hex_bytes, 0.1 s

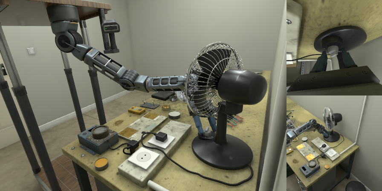R 227 365 563, 8 71 -70, 99 -1 10, 47. Camera 1165, -3 32 95, 100 10 0

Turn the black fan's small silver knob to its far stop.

8058077FB71E8047197ED
